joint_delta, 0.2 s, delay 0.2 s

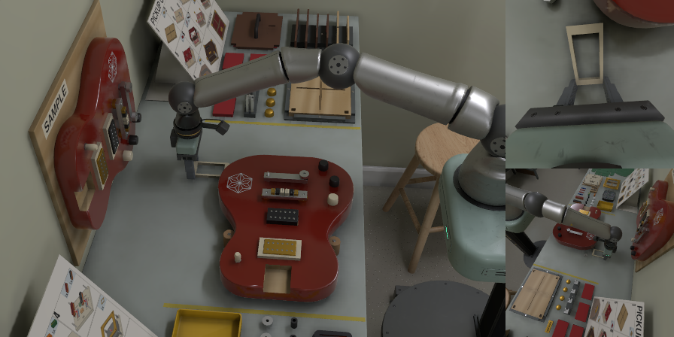R joints 21 75 41 44 -42 71 -172, 750 -87 14, 1 0 -100, 0 100 0, 49. Torso joints 506. Base. Camera 461 1102 1207, 8 -70 -70, -100 -9 -2

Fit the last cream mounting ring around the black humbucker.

R501452508495518550493490 B500500500
